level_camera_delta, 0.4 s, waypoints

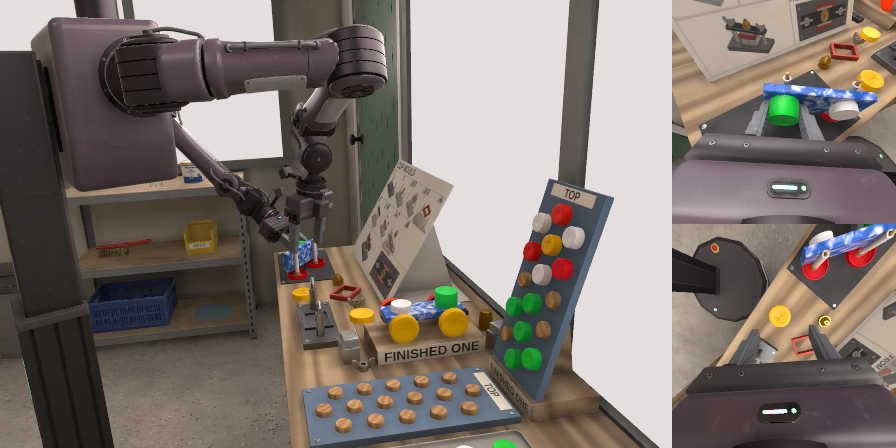R -86 342 1112, -15 98 13, 63 0 78, 70. L -111 424 1333, 72 57 -39, -48 0 -88, 41. Base. Camera 474, -1 26 97, 100 5 0

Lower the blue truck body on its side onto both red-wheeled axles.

R499505491500501502500 L500500501500500500490 B500500500
